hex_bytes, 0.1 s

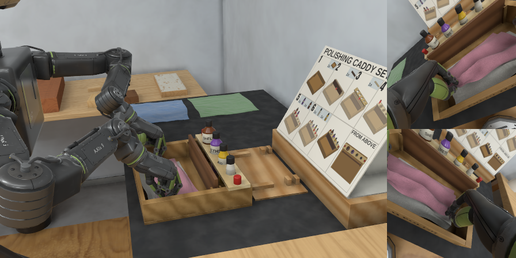R -106 554 893, -2 100 5, 97 0 24, 0, tips 12 46 121, 22 45 124, 6 60 123, -10 43 56, -22 42 51. L -150 550 1093, 1 100 -5, -97 0 -23, 0, tips 15 -37 123, 25 -48 125, 5 -55 123, -10 -43 56, -22 -42 51. Base. Camera 591, -2 39 92, 100 5 0

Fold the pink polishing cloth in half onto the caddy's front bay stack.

800800800800800800FFF7FA78D82081689282080081A80F8007F38217FE7F8824800800800800800800FFF7F386E82681478181F8067C681380080D82E80480D826800800800
